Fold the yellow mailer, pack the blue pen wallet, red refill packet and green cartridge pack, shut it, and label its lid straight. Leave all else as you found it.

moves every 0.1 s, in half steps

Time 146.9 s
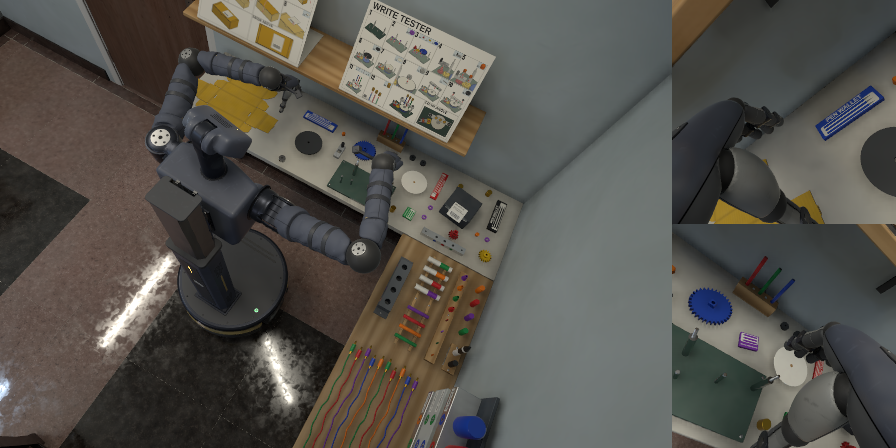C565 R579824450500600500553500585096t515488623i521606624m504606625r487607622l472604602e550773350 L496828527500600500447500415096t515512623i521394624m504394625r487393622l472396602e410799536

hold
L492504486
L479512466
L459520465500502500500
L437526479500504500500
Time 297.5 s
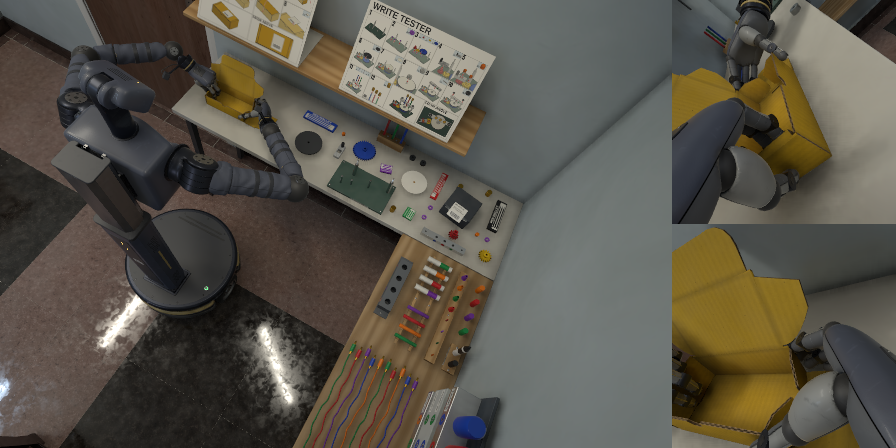C565 R453871548423547543549502587096t515491624i520605624m504601625r488598621l472598605e503832433 L412875567525597503414521547010t514463623i524439625m506439624r490457556l478458551e309822552

L499520496500500500500
L499526494
L499532494498500502500e502508498
L499540494t504478491i498509497e504508499
L499546494e505516497
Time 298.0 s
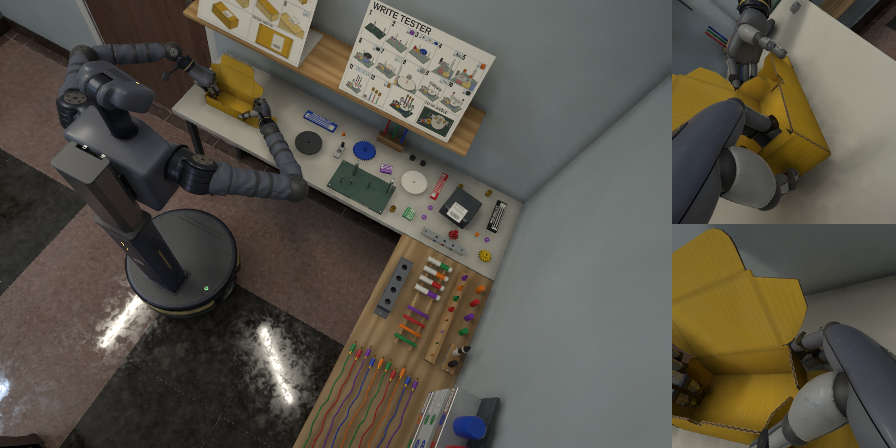C565 R452870548423547543549501587096t515491624i520605624m504601625r488598621l472598605e503832433 L412875568526597505414521547007t514463623i523441624m506441624r489456556l478458551e309821552

hold
Lt504479491i499507497
hold
hold
L499544494
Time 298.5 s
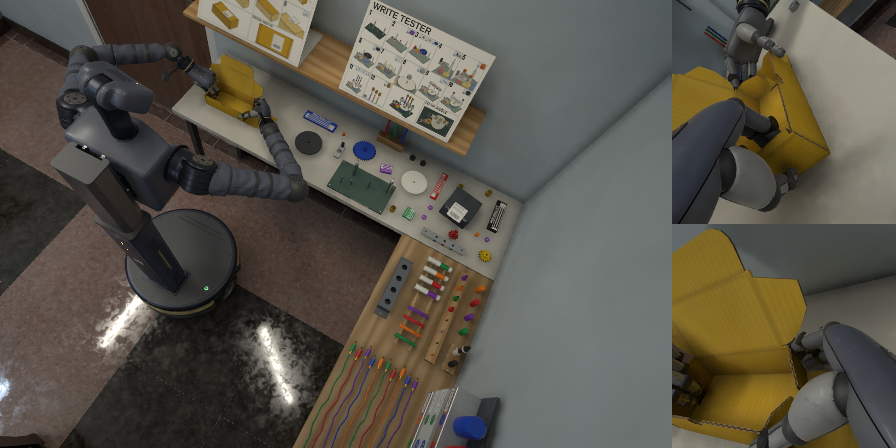C565 R452870548423547543549501587096t515492624i521604625m504601625r488598621l472598605e503832433 L412876568526596506414520547004t514462622i522443623m506443623r489455557l478458551e308821552

hold
hold
R503504505500500500500
hold
hold
Rt498506501i501499500m500499500
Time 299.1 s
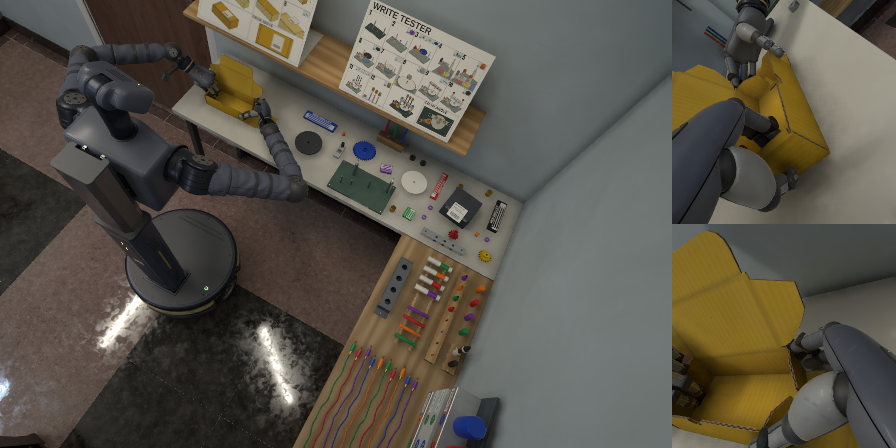C565 R453870548423546543549501587095t516492624i521603625m504601625r488598621l472598605e503833433 L412876568526596506414520547004t514462622i522443623m506443623r489455557l478458551e308821552

R503504505
hold
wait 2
Rt499505501l500499501 Lt504478491
Rt500501500i500500501l500500501 L501546494i499506497m500507496
Rt500499500i500501500m500501500r500501500l500501499 Lt504477490
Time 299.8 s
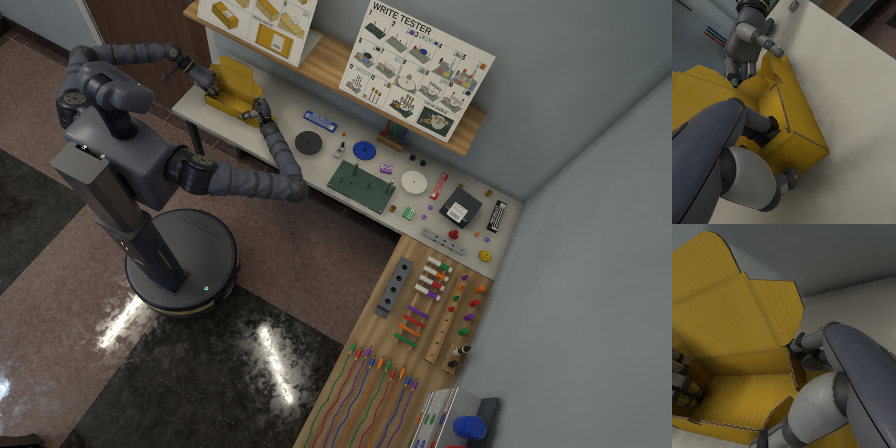C565 R453870548423547543549501587094t516493624i521603625m504601625r488598621l472598605e503832433 L412876568526596506414520547004t514462622i522443623m506443623r489455557l478458551e309821552

Rt500498500i500502499m500502500r500503500l500502498
Rt500497499i500504498m500504500r500504500l500504497 L501548494
Rt500496499i500505498m500505500r500505500l499506497
Rt500488494i500512494m500512495r500515495l498517489 L501548494
R505504505498500500500i500508496l497522483
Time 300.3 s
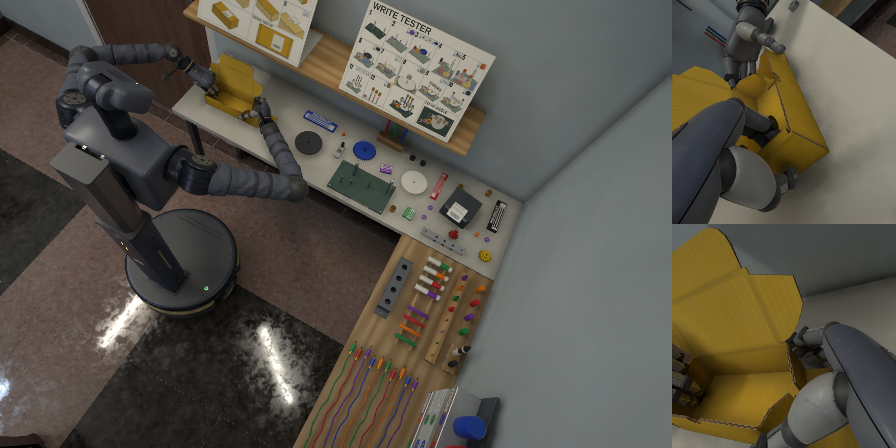C565 R452870548423547543549501587096t516488623i521608623m504606625r488604621l473601604e503832433 L412876568526596506414520547004t514461622i522443623m506443623r489455557l478458551e308822552

R517502497495498493500l499515488
R531500485490496486500l499507493
R548494480489496482500l500501499
R555490477487498480500l500498502
R554492479487498482500l501495505
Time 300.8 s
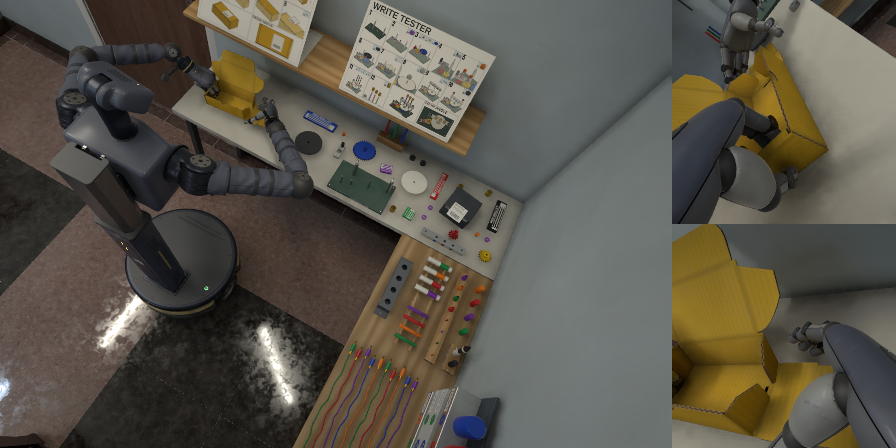C565 R461869543429560537548501588096t516479618i522615619m504615620r488616617l471619590e508820430 L412876568526596505414521547004t514461621i522442623m506442623r489456556l478458550e308822552

R543494483491498484500l501494506
R527498494495498491500
hold
R503506505498500500500
hold
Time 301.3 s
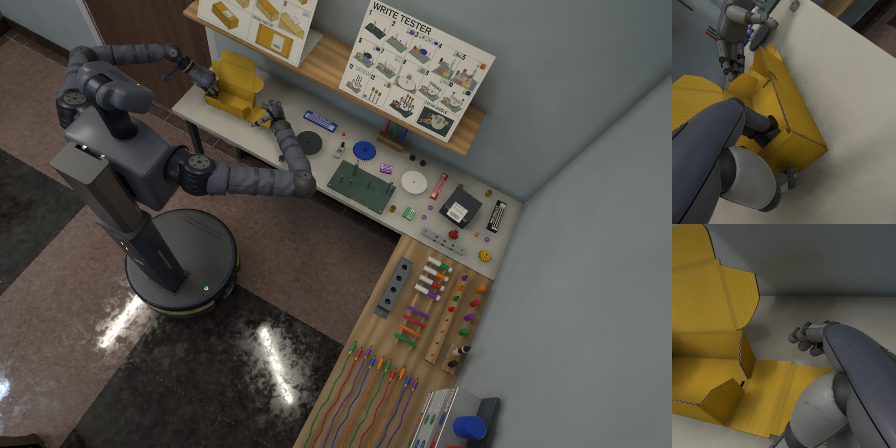C565 R467867540434567534547501588096t516478618i522615619m504615620r488616616l472613596e509815428 L412876568526596505414521547004t514461621i522442623m506442623r489456556l478458550e308822552

R503504505
hold
Rt499501501i500499501r500498501 L501546492
Rt499504503i501496503m500498502r499477504l500491506
Rt500507504i502493504m501494503r500440490l503461511
